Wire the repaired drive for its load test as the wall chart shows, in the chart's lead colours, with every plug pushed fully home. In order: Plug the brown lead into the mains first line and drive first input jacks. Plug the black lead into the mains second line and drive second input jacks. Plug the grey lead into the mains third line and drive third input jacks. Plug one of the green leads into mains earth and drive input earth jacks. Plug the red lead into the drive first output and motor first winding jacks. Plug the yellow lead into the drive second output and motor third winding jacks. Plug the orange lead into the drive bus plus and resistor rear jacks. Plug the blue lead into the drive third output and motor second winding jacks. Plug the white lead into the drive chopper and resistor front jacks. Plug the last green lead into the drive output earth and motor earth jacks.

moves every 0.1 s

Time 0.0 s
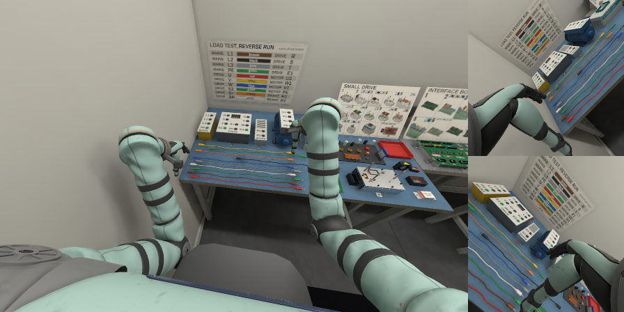C550 R554601353500600500515500599081t513490603i518589604m503590605e563607278 L455607334500600500485500401081t513510603i518411604m503410605e459620269 E508549

R500498499 L500498499
R500501499e507501501 L500501499
R500507499e517506502 L500507499e483511501
R500515499e523513504 L500515499e474521503
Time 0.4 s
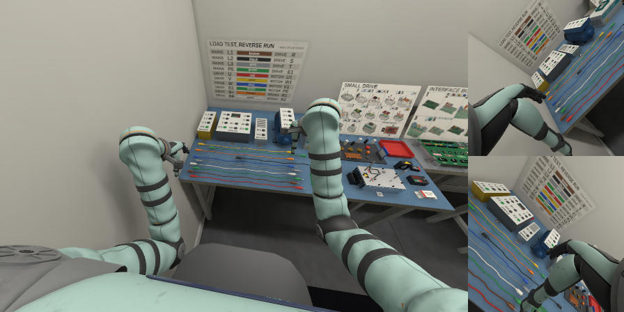C550 R554602353500600500515500599081t513490603i518589604m503590605e567607278 L455607333500600499485499401081t513510603i518411604m503410605e455621269 E508549

R500521499e525518504 L500521499e473526504
R500525500e526519504 L500526500e469527502
R500524500e519519503 L500525500e470524501
R500520499e508520503 L500520499e479521503
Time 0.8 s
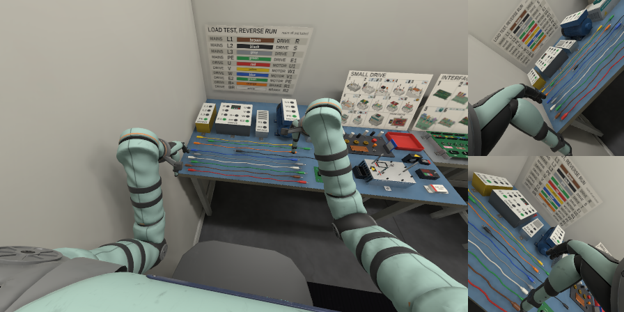C552 R554603350500600500515500599081t513490603i518589604m503590605e576604276 L455608330500600499485499401081t513510603i518411604m503410605e442621265 E508549

R500518498e502521504 L499517498e486520505
R500518498e504521504 L500518498e486520506
R500518499e508519506 L500519499e485520506
R500518499e508519506 L500518500e484519507
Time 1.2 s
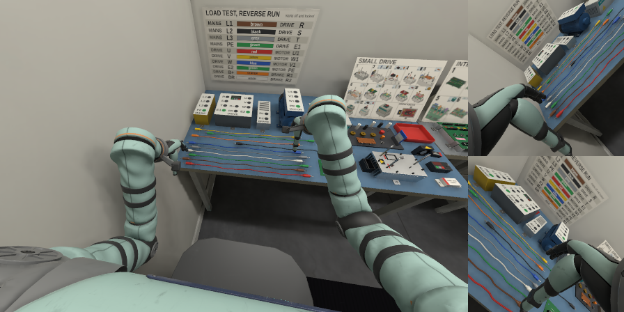C553 R553602346500600500515500599081t513490603i518589604m503590605e579605274 L454608327500600499485499401081t513510603i518411604m503410605e435622264 E508549

R500517499e503521505 L500518499e479518508
R500514499e498523507 L500514499e472515512
R500507498e495518508 L500508499e465506516
R495500500e501499499 L498499500500500499500
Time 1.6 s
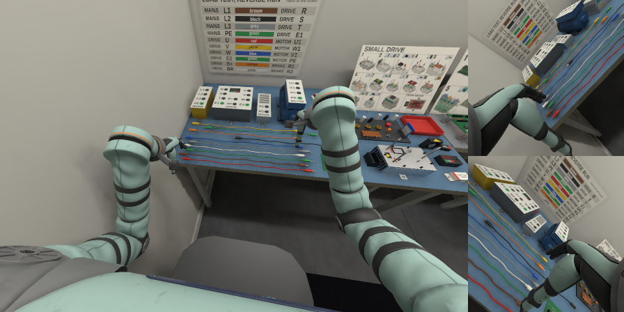C554 R552597343499600501514499599081t513490603i518589604m503590605e576604274 L454606324500600500485500401081t513510603i518411604m503410605e426620264 E508549

hold
R499504500
hold
hold
hold
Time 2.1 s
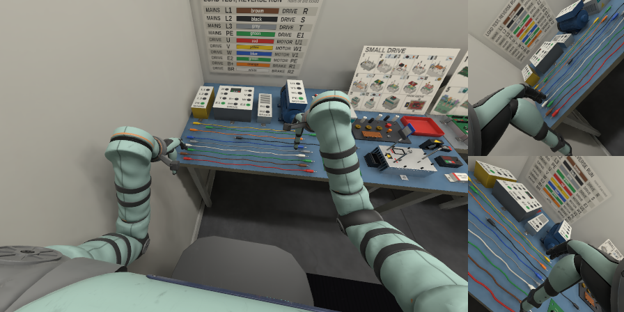C555 R552600344500600500515500599081t513490603i518589604m503590605e578605273 L454606324500600499485499401081t513510603i518411604m503410605e428620263 E508549

R502504496500501498500
R511517487499504494500e499513484
R522532475498507489500e495525468
R530542461497510484500e493531452
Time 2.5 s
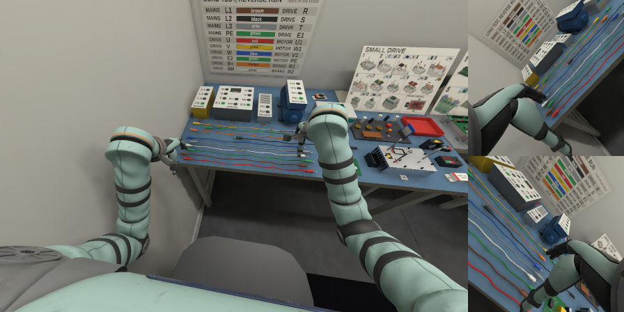C555 R558608338508600498520500598081t513490603i518589604m503590605e577610265 L454606324500600499485499401081t513510603i518411604m503410605e428620263 E508549

R535544449495512481500e491532442
R535537441494512480500e489527439
R530527442493511482500e488520445
R521516455494508486500e490512460
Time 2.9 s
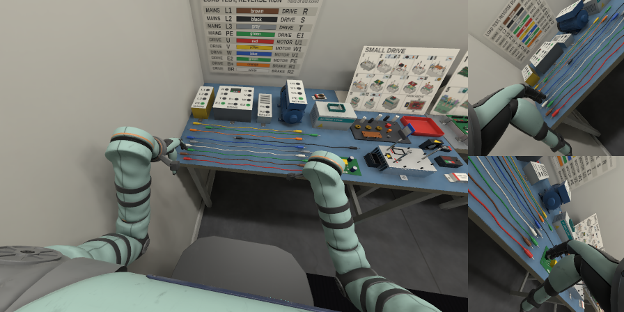C555 R574624314534593487537499593081t513490603i518589604m503590605e573622240 L454606324500600499485499401081t513510603i518411604m503410605e428620263 E508549

R511507475496505492500e493505479
R504502491
hold
hold
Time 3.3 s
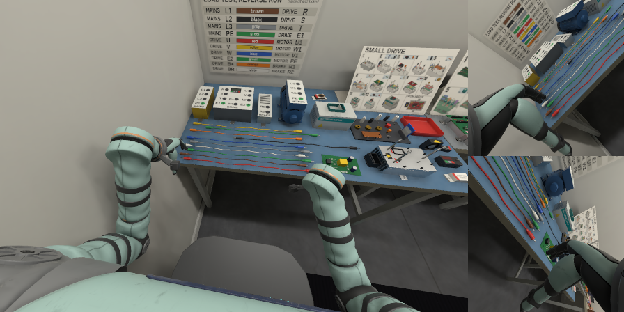C554 R577627308539590483541500591081t513490603i518589604m503590605e572623234 L454606324500600499485499401081t513510603i518411604m503410605e428620264 E508549

hold
hold
hold
R498497499
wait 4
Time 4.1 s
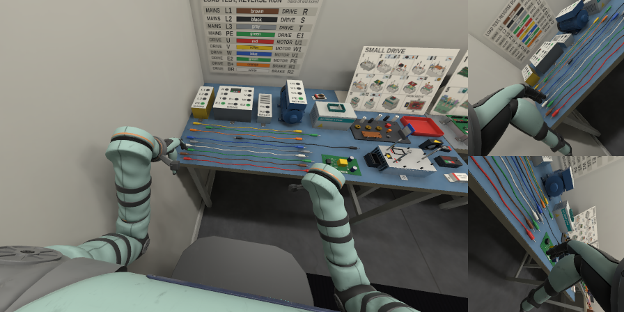C554 R577626308539590482541500591081t513490603i518589604m503590605e571623235 L454606324500600499485499401081t513510603i518411604m503410605e428620264 E508549

L501502504500501501500
L505508514500503504500e503499506
L508515526500505507500e506498510
L510521535502507511500e508498511
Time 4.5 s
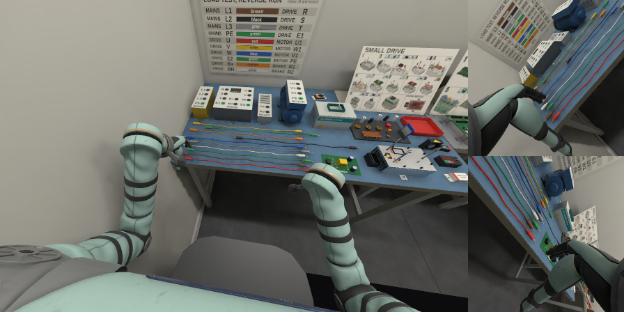C554 R577626308539590483541500591081t513490603i518589604m503590605e572623235 L457610331494600499481498402081t513510603i518411604m503410605e429620266 E508549

L512523541506509517500e508497512
L511522542508511521500e508496512
L509519539510512523500e507496510
L506513532510511521500e505497508
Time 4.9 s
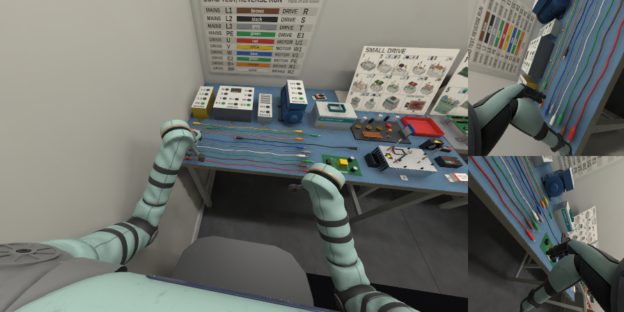C555 R577626308539590482541500591081t513490603i518589604m503590605e572623234 L460619347470595508469499405081t513510603i518411604m503410605e434618271 E508549

L503508522507508516500e503498506
L501503511504505508500e501499503
L500500503502502502500
hold
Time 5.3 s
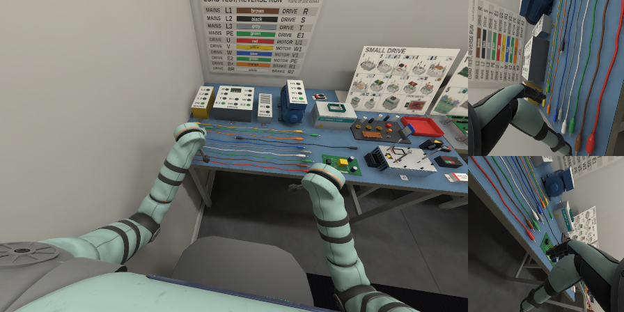C555 R577626308539590482541500591081t513490603i518589604m503590605e572623234 L461623356454587520460499409081t513510603i518411604m503410605e434618273 E508549

L500498498
hold
Lm500501500
Li498500500m500513500
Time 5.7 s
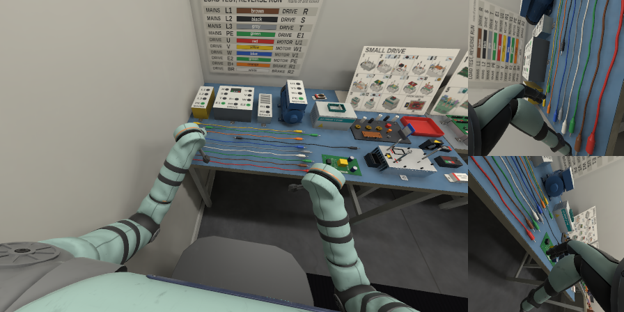C555 R577626308539590482541500591081t513490603i518589604m503590605e572623234 L461623355454586520460500409081t513510603i518411604m503411605e434618273 E508549

Li497500500m500540488
Li496500500m501547471
Li497500500m502538460
Li498500500m502518467
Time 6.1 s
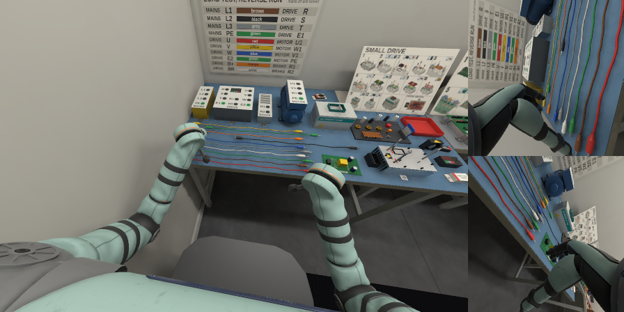C555 R577626308539590482541500591081t513490603i518589604m503590605e572623234 L461623355454587520460500409062t513510603i514411604m505461574e434618273 E508549

hold
hold
hold
Rm500499500
Ri498500500m500487500
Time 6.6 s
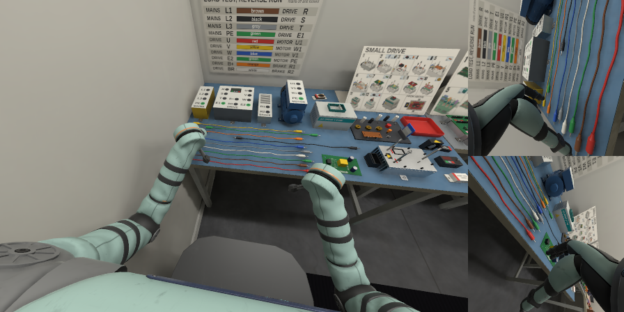C555 R577626308539590482541500591081t513490603i518589604m503589605e572623234 L461623355454587520460500409061t513510603i513411604m505464563e434618273 E508549

Ri497500500m500460488
Ri496500500m501453471
Rm502462460
Ri498500500m502482467
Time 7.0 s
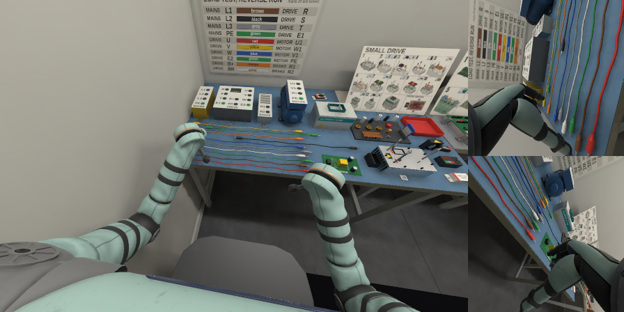C555 R577626308539590482541500591062t513490603i514589604m505539574e572623234 L461623355454587520460500409061t513510603i513411604m505464563e434618273 E508549

hold
hold
hold
B502498505
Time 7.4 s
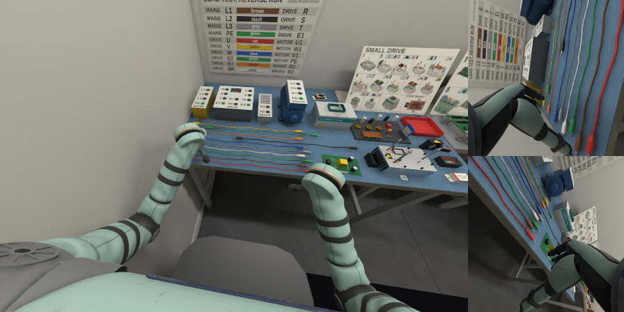C555 R577626308539590482541500591061t513490603i513589604m505536563e572623234 L461623355454587520460500409061t513510603i513411604m505464563e434618273 E508549

B509491517
L501499500 B518481534
L504500502500500501500 B526474550
B531469559
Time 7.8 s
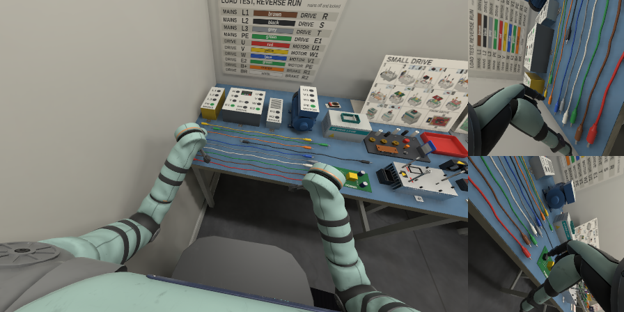C554 R578626308539590483541500591061t513490603i513589604m505536563e571623232 L461622356454586521460500409061t513510603i513411604m505464563e435618274 E508549

B532468560
B530470556
R497497498 B524476546
B516484531
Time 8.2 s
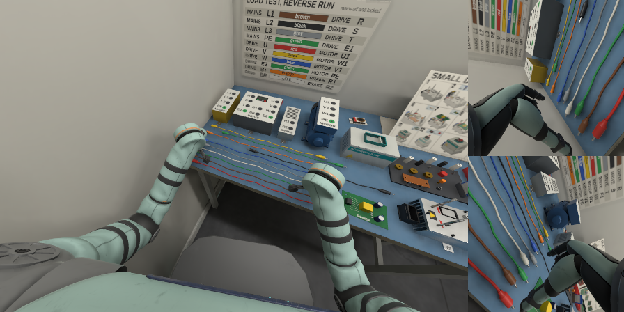C555 R576627307539590482541501591061t513490603i513589604m505536563e569623232 L460623355453586520460500409061t513510603i513411604m505464563e432618271 E508549

B507494513
hold
hold
hold
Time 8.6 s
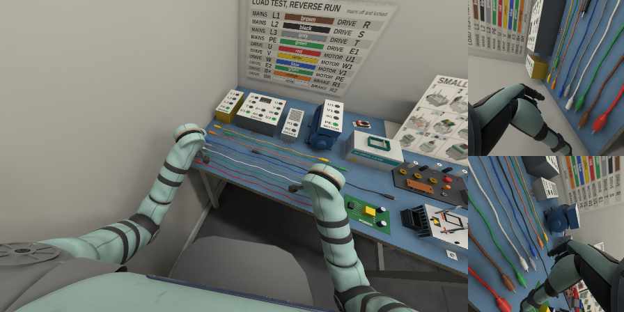C554 R577626308540590483541500591061t513490603i513589604m505536563e572624235 L461622355454586521460500409061t513510603i513411604m505464563e435618273 E508549

hold
hold
hold
hold
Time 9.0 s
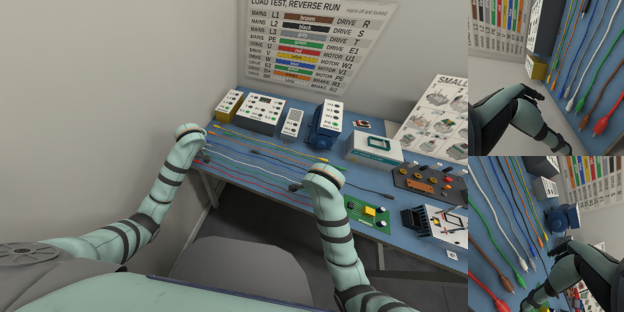C555 R577626308539590482541500591061t513490603i513589604m505536563e571623234 L460623355454586520460500409061t513510603i513411604m505464563e434618272 E508549

hold
E492493
E472475
E449455
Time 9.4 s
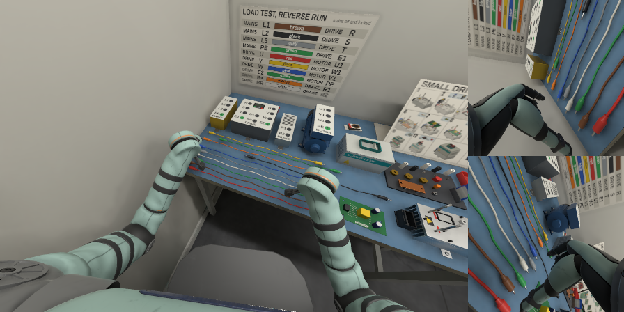C551 R572627312540590485535500594061t513490603i513589604m505536563e571624238 L453624352453586517465500406061t513510603i513411604m505464563e432619267 E505546

E439447
E451458
hold
hold
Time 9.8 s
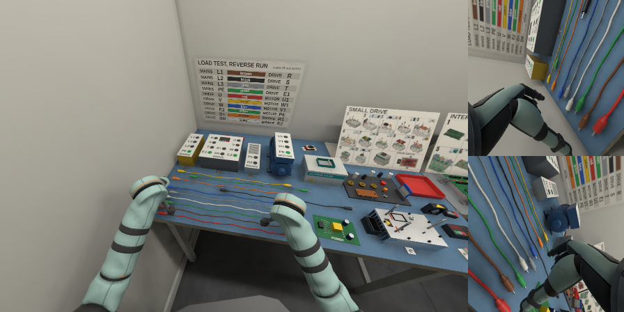C542 R555630321543590493516500599061t513490603i513589604m505536563e569628249 L431627338450586508484500401061t513510603i513411604m505464563e426622251 E494536

hold
hold
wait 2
R500499499t500501500i500499500 L500499499t500499500i500501500
R500500498t500506502i500494502m500500499 L499500499t500498501i500502501
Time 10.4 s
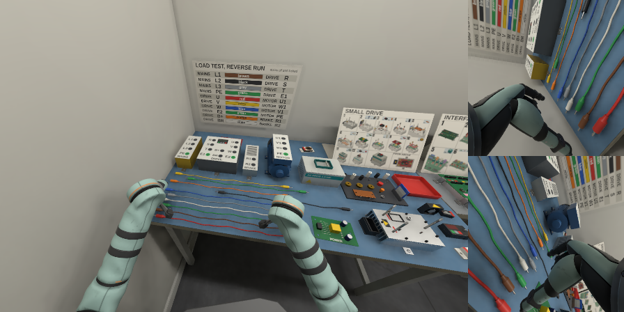C541 R554631322543590494515500599059t513490603i513588604m505536563e568628250 L429627337450586508485500401060t513510603i513412604m505464563e426622250 E493536

R501501497t500502501i500498501 L498502498t500493502i500507502
R501502497500500499500t500509502i500492502 L498502498t500495501i500504501
R501502497t500514502i500487502m500500498 L498502498t500492502i500508502m500500499
R501503496500500499500t500504500i499496499m500500501 L498503498t500498500i500502500m500499500
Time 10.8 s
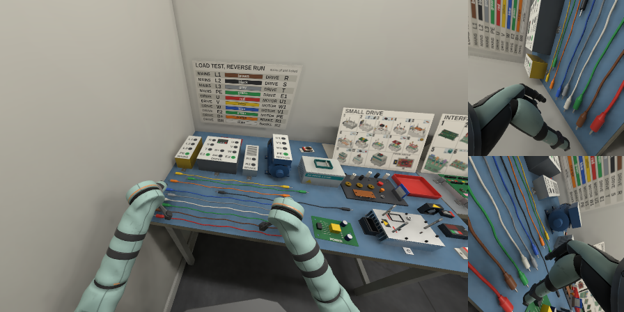C541 R555632321544590493515500599042t513501606i513575607m505536561e570628249 L428629337450586508485500401050t513503605i513419606m505464562e425622249 E493536

R500503496500500499500t500500498m500500501 L497504498t500497499i500503499
R500503496500500499500t500497496 L497504498t500487501i500513501m500500499
R501503496t500501494i500501494 L498503498t499501500i499500499m500501500
R501503496500500499500t500510501i500491501m500500499 L498503497t500500497i500502494
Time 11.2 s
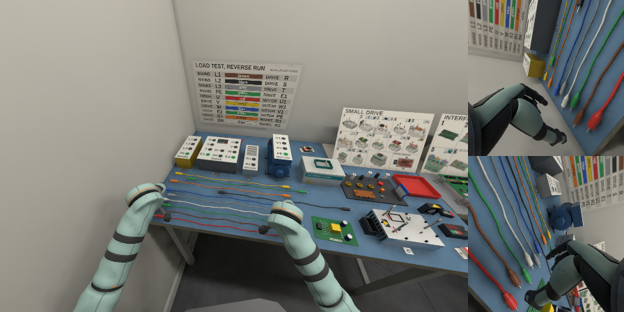C541 R555634319545589493515500599044t513501602i513578603m505536562e571628247 L427631336450586507485500401041t513498606i513425606m505464562e424623248 E493536

R501503496t500499500i500499498m500501500 L498504497t500502493i500497493m500500501
R501503496t500501497i500497494m500501500 L498503498i500500493
R501502497500500499500t500500492i500500493m500500501 L497503498500499500500t500498494i500502494
R501502497t499504491i500499494 L497503498t500496493i500504494
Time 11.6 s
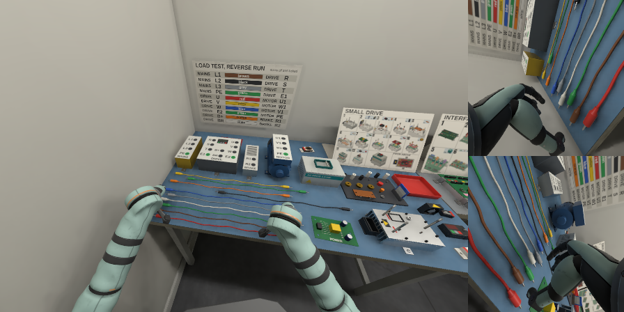C541 R555636318546588493515500599039t513504598i513574598m505537563e572628246 L426633336450586507486500401040t513497598i513426597m505463563e423623246 E493536

R501503496500500499500i500497494 L497503498t500495493i500505494
R500503496t500504494i500496494 L497504498t500495494i500504495
R500503496500500499500t500504496i500496495 L498504498t500495496i500504497
R501503496t500504497i500496498 L498503498t500494498i500504499
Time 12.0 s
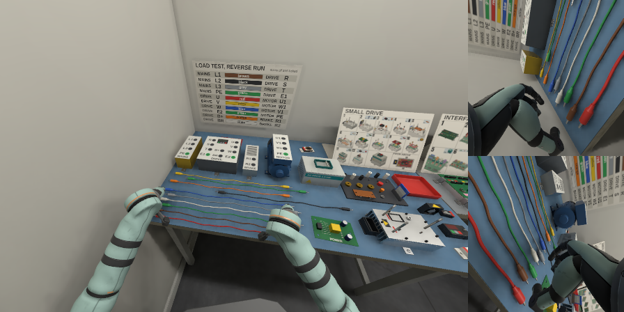C541 R555638317548588493515500599032t513509592i513569592m505537563e573628244 L425636335450586507486500401031t513491592i513432591m505463563e421623245 E493536

R501503496499501499500t500505498i500496499 L498503498i500505500
R501503496i501495500 L498503498t500497499i500505500
R500502496500500499500t501505500i501495500 L497503498t500495499i500505500
R500502496t501505500i501495500 L497503497i501505500
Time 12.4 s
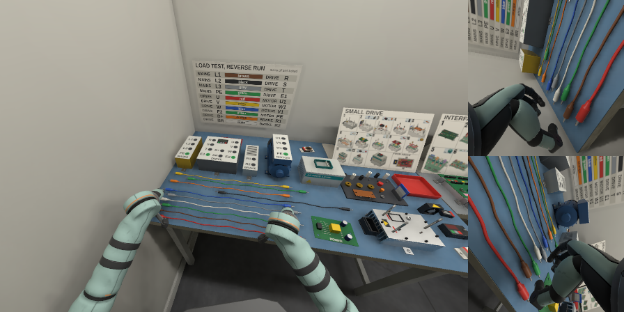C541 R556639315549587492515500599024t513514591i514564591m505537563e574628243 L423638335450586507486500401023t513486590i514437592m505463563e420623243 E493536

R501503497i501495500 L498503497i501505500
R501503497500500499500t501505500i501495500 L498503498t501495500i501505500
R501502497t501507500i500495500 L498503498i500502499m500500499
R501501497t500503500i500498500m500500499 L498502498t501491498i502510496m500500498
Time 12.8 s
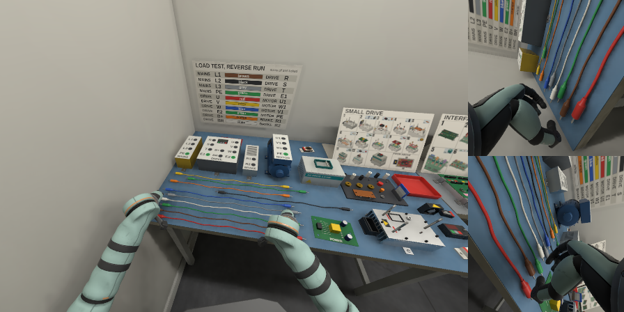C541 R556641315550586492515500599015t514520591i514558591m505537563e575628242 L422640334450586507486500401015t514481590i514442591m505463562e419623242 E493536

Rt500508497i501489496m500500498 L499500499t500499500i500502500m500500499
Rt500500499i500498500m500500499 Lt500498500
Rt500501500 Li500501501
Rt500501500i500498500 Lt501493498i501507497m500500498
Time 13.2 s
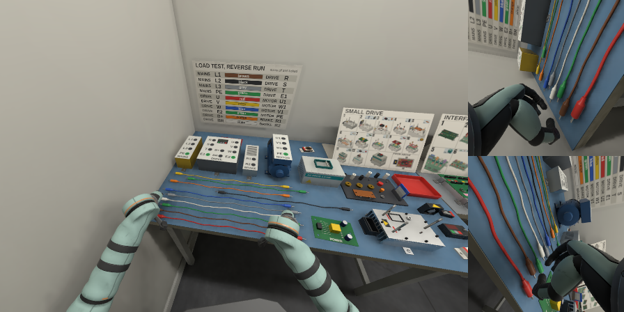C541 R556641314550586492515500599010t514523590i515555591m505537562e575628241 L422640334450586507486500401010t514478590i515446591m505463562e419623242 E493536

R500499499t500499501i500502501m500500501 Lt500501500i500501500m500500501
Rt501500501 Lt500500501i499497501
Rt500499501
L500499499
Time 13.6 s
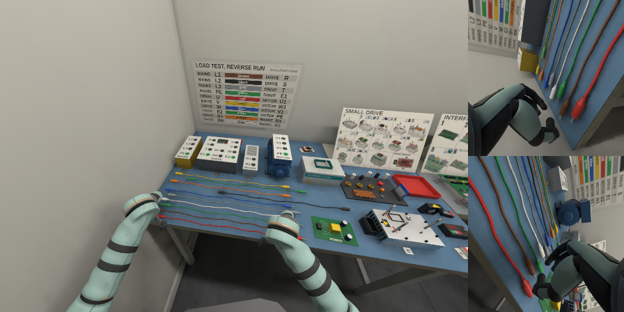C541 R556641314550586492515500599011t514523591i515556592m505537562e575628241 L422640334450586507486500401010t514477591i514445591m505463562e419623242 E493536

hold
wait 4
R501499499 L500497499
hold
R501499499 L501498499
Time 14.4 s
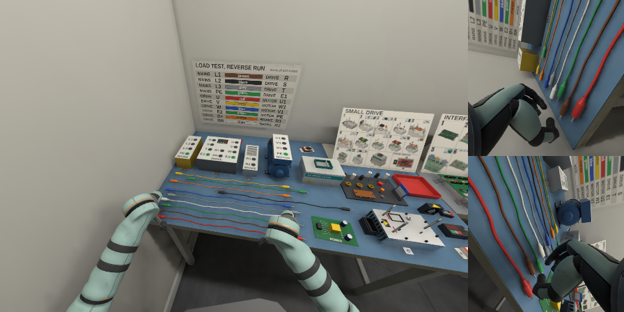C541 R556641314550586492515500599011t514523591i515556592m505537562e575628241 L422640334450586507486500401010t514477591i514445591m505463562e419623242 E493536

L501498499
hold
L500499499
R500503500 L500504500
